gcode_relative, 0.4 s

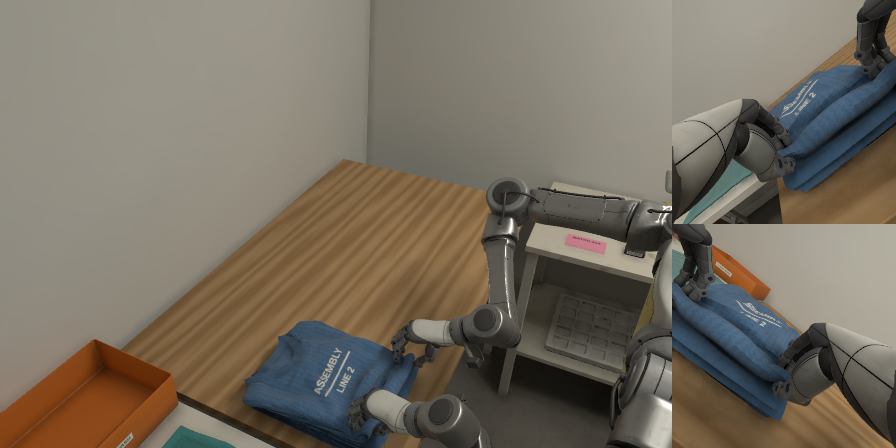R 560 108 79, 35 8 -93, 91 22 36, 18, tips 16 33 134, 25 67 135, 6 67 135, -11 67 132. L 541 310 79, 36 -2 -93, -93 3 -36, 18, tips 16 -34 134, 25 -68 135, 7 -68 134, -11 -68 131. Base. Camera 169 1003 1073, 46 -71 -54, -84 -55 -1

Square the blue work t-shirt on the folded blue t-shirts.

T1 G91 G1 X-3.5 Y-0.7 Z2.4 A-1.0 B4.2 C0.0 S25.8
T1 M100 (thumb) -1.0 -3.3 0.1
T1 M100 (index) 0.0 3.7 -0.1
T1 M100 (middle) 0.0 4.1 -0.7
T1 M100 (ring) 0.0 4.2 0.0
T2 G91 G1 X-2.0 Y-0.1 Z2.2 A0.1 B4.5 C0.0 S27.1
T2 M100 (thumb) -1.3 4.1 0.1
T2 M100 (index) 0.0 -3.6 0.1
T2 M100 (middle) 1.1 -3.8 1.6
T2 M100 (ring) 0.0 -4.1 0.0
